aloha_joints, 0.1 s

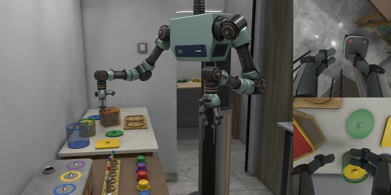R joints 7 37 87 37 -95 -62, 446 -458 935, -1 0 -100, 50 87 0, 31, tips 0 -24 130, 12 24 131, -12 23 131. L joints -26 10 137 10 -111 98, 262 257 972, 0 0 -100, 0 -100 0, 31, tips 0 24 146, 12 -23 147, -12 -23 147. Torso joints 870. Base. Camera 1194 981 1323, -60 -78 -19, -79 61 -3
[-0.458, 0.183, 2.398, 0.176, -1.929, 1.715, 0.24, 0.000, 0.024, 0.146, 0.012, -0.023, 0.147, -0.012, -0.023, 0.147, 0.117, 0.646, 1.525, 0.645, -1.655, -1.078, 0.24, 0.000, -0.024, 0.130, 0.012, 0.024, 0.131, -0.012, 0.023, 0.131, 0.870, 0.000, 0.000, 0.000]

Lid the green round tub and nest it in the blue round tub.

[-0.455, 0.185, 2.396, 0.178, -1.930, 1.716, 0.24, 0.000, 0.025, 0.146, 0.012, -0.023, 0.147, -0.012, -0.023, 0.147, 0.119, 0.644, 1.524, 0.641, -1.657, -1.078, 0.24, 0.000, -0.025, 0.129, 0.012, 0.023, 0.131, -0.012, 0.023, 0.131, 0.870, -0.007, -0.019, 0.098]
